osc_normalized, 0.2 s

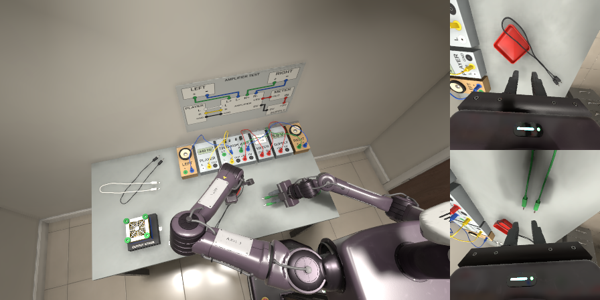R 392 135 885, 15 54 -83, -92 -24 -32, 27. L 417 356 942, 8 9 -99, -99 -5 -9, 27. Base. Camera 85 419 2067, 45 -7 -89, -15 -99 0

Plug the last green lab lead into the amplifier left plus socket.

[-0.039, 0.005, -0.047, 0.040, 0.297, -0.189, 0.52, -0.030, 0.004, 0.011, 0.012, 0.060, -0.057, 0.51, 0.000, 0.000, 0.000]
